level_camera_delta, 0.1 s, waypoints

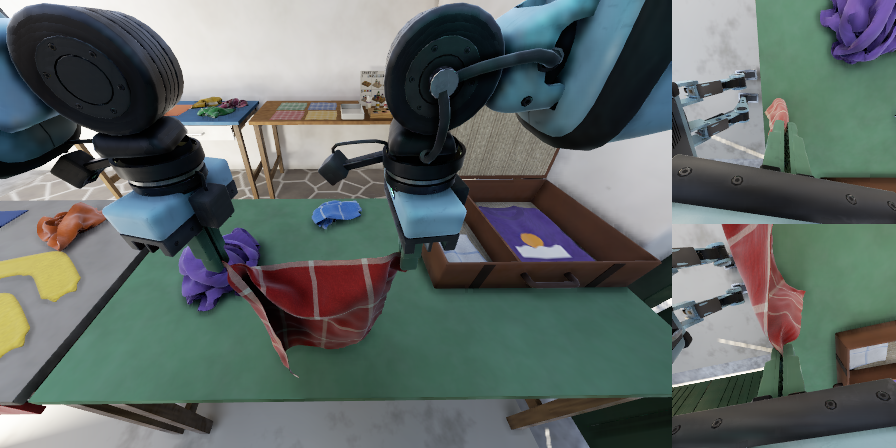R 95 231 194, 12 99 -1, -1 1 100, 2. L -160 233 193, -1 100 -1, 22 1 98, 3. Base. Head 0 41. Camera 1378, 0 66 75, 100 0 0

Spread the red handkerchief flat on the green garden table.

R501500477500500487498 L496500477500530500503 B500500500 E500505
